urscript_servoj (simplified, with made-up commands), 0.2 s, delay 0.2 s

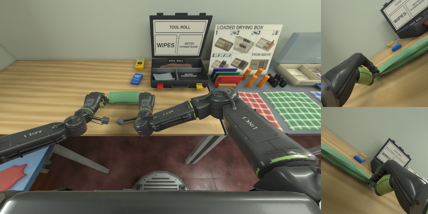R joints 74 2 -110 98 -3 -96 109, 509 86 31, 64 1 -77, 77 2 64, 0, tips 16 32 123, 21 46 124, 4 46 125, -13 47 122, -28 49 109. L joints 40 74 -73 120 -26 -45 104, 509 304 30, 62 -3 -78, -78 2 -62, 0, tips 16 -37 125, 22 -50 126, 7 -50 125, -13 -47 121, -27 -49 109. Torso joints 344. Base. Head 0 52. Camera 97 3 505, 61 0 -79, 0 -100 0
right: servoj([1.2967, 0.0320, -1.9244, 1.7143, -0.0598, -1.6770, 1.9082])
right: rq_move(255)
right: set_thumb([0.016, 0.032, 0.123])
right: set_index([0.021, 0.046, 0.124])
right: set_middle([0.004, 0.046, 0.125])
right: set_ring([-0.013, 0.047, 0.122])
right: set_little([-0.028, 0.049, 0.109])
left: servoj([0.7028, 1.2925, -1.2682, 2.0988, -0.4606, -0.7859, 1.8127])
left: rq_move(255)
left: set_thumb([0.016, -0.037, 0.125])
left: set_index([0.022, -0.050, 0.126])
left: set_middle([0.007, -0.050, 0.125])
left: set_ring([-0.013, -0.047, 0.121])
left: set_little([-0.027, -0.049, 0.109])
set_torso([0.344])
set_base([0.000, 0.000, 0.0000])
set_head([0.0019, 0.9093])

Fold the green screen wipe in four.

right: servoj([1.2842, 0.0268, -1.9253, 1.7485, -0.0693, -1.7204, 1.9050])
right: rq_move(202)
right: set_thumb([0.015, 0.032, 0.124])
right: set_index([0.021, 0.063, 0.125])
right: set_middle([0.003, 0.063, 0.125])
right: set_ring([-0.013, 0.061, 0.121])
right: set_little([-0.029, 0.064, 0.109])
left: servoj([0.6763, 1.3222, -1.2678, 2.1369, -0.4870, -0.8028, 1.8353])
left: rq_move(200)
left: set_thumb([0.015, -0.031, 0.125])
left: set_index([0.020, -0.062, 0.125])
left: set_middle([0.004, -0.063, 0.126])
left: set_ring([-0.013, -0.061, 0.122])
left: set_little([-0.028, -0.062, 0.109])
set_base([0.000, 0.000, -0.0001])
